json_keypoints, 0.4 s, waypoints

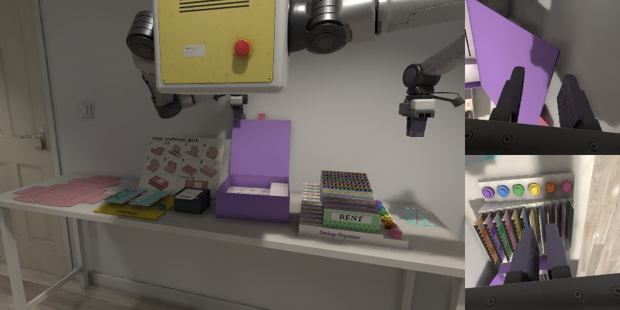R 294 -536 1154, 1 -3 -100, -100 -8 -1, 12. L 599 115 1188, 40 3 -92, 91 7 40, 40. Base. Camera -679 -203 1253, 95 26 -20, 26 -96 0
{"right": {"points": [293.2, -532.7, 1273.5, 310.2, -534.7, 1153.6, 278.1, -537.3, 1153.5]}, "left": {"points": [551.3, 111.2, 1297.9, 626.7, 117.1, 1200.1, 572.1, 112.7, 1176.0]}, "base": [0.0, 0.0, 0.000]}

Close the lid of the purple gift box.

{"right": {"points": [324.0, -599.1, 1342.4, 340.8, -602.3, 1222.6, 308.8, -606.1, 1222.5]}, "left": {"points": [551.1, 111.8, 1297.7, 626.6, 117.6, 1199.9, 572.1, 113.2, 1175.8]}, "base": [0.0, 0.1, 0.000]}
